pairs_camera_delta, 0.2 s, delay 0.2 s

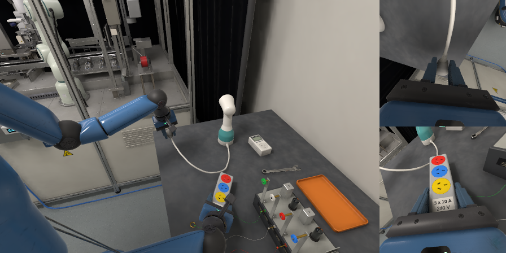R 106 269 702, 24 -9 97, 92 34 -20, 58. L -93 34 913, 13 61 78, -93 34 -12, 30. Base. Camera 695, -4 -79 -61

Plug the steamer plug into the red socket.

R: position x=-24 y=+7 z=-36 rotation rx=+2.1 ry=-11.0 rz=+5.0 grip=-10 | L: position x=+19 y=-40 z=-57 rotation rx=-17.5 ry=-4.9 rz=-19.4 grip=-30 | base forward=+0 left=+0 turn_left=+0.0
